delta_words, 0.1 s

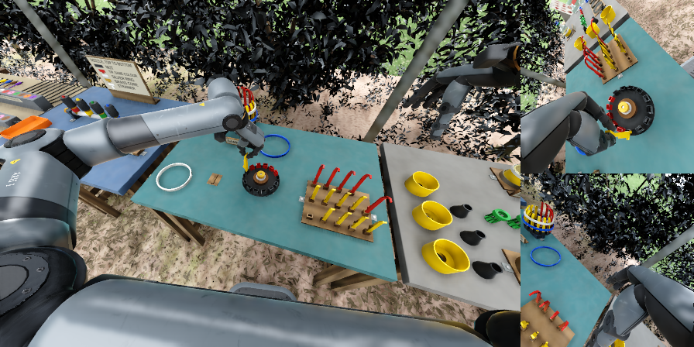R 377 238 347, 0 100 0, 11 0 99, 96, tips 17 -13 122, 29 106 123, 6 107 125, -18 107 121. L -46 439 426, -30 94 18, -95 -29 -4, 0, tips 16 -36 124, 24 -54 125, 6 -45 63, -14 -43 57. Base. Camera 618, 0 79 61, 100 0 0

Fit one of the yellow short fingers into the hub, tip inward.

R right 0t500500500 L right 1 up 3 tipaway 0t500502500i500497500m500500500r500500500 B500500500
